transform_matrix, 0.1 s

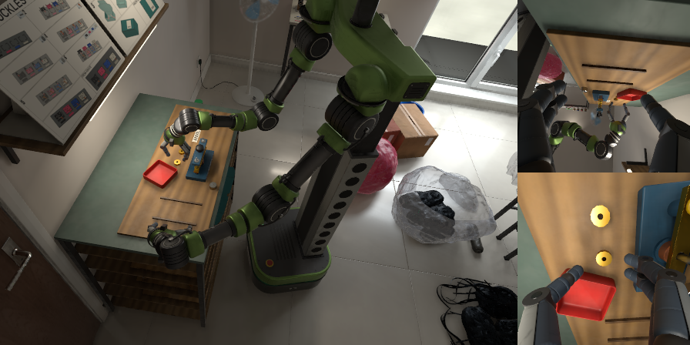R 627 -122 950, 0 0 -100, -96 30 0, 58, tips 0 -38 146, 12 37 147, -12 37 147. L 645 282 1004, -22 -68 -70, 95 -30 0, 107, tips 0 63 145, 12 -61 146, -12 -61 147. Base. Camera 558 919 2082, -19 -62 -76, -98 17 11
right matrix: -0.296 -0.955 -0.002 0.627 -0.955 0.296 -0.003 -0.122 0.003 0.001 -1.000 0.950; gripper: 0.058; thumb: 0.000 -0.038 0.146; index: 0.012 0.037 0.147; middle: -0.012 0.037 0.147
left matrix: 0.211 0.953 -0.216 0.645 0.664 -0.302 -0.684 0.282 -0.717 0.000 -0.697 1.004; gripper: 0.107; thumb: 0.000 0.063 0.145; index: 0.012 -0.061 0.146; middle: -0.012 -0.061 0.147
base: 0.000 0.000 0.000

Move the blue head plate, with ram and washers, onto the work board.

right matrix: -0.296 -0.955 -0.005 0.615 -0.955 0.296 -0.002 -0.119 0.004 0.004 -1.000 1.008; gripper: 0.067; thumb: 0.000 -0.043 0.146; index: 0.012 0.041 0.147; middle: -0.012 0.041 0.147
left matrix: 0.211 0.953 -0.216 0.645 0.665 -0.302 -0.683 0.282 -0.716 0.000 -0.698 1.004; thumb: 0.000 0.064 0.145
